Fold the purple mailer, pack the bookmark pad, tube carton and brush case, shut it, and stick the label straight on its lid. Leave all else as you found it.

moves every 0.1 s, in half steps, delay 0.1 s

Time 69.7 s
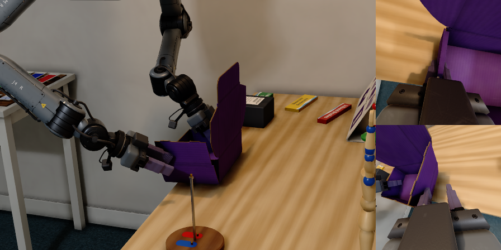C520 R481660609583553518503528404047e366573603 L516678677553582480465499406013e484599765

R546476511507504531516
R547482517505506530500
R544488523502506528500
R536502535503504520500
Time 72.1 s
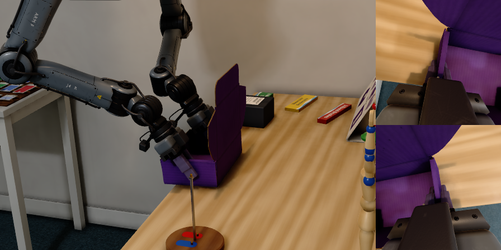C520 R495675622555582482465503406015e385591628 L516679677553583480464500407013e484599765

R497498496
hold
hold
hold
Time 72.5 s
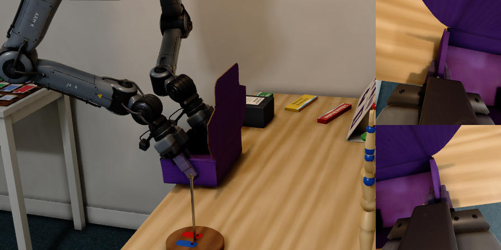C520 R495674622554582481464502407015e385591628 L516678677553582479464500407013e484599765

hold
R499500496
hold
hold
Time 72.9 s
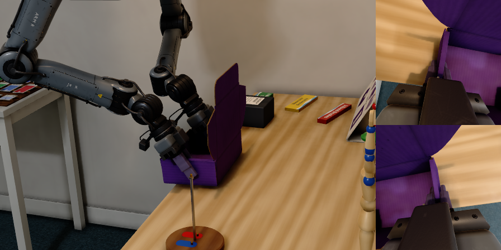C520 R495674622554582480464500407013e385591629 L516678677553582480464500407013e484599765

hold
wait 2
R515500494500500500507 L517500495500498498507
R534500486 L535500488e519502491
R544498483 L544500485
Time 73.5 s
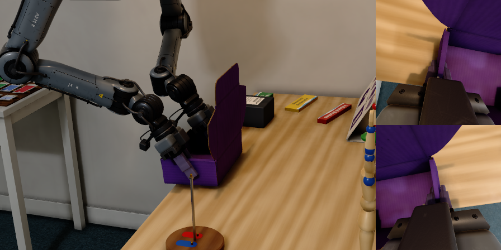C520 R496675622554582480465500406013e386592629 L517678676553582480465500407013e484599764

R542498483500498502500 L543500487
R538500486 L539500488500498500500
R536502486 L539500488
R525514490500500500507 L525500492500498498507
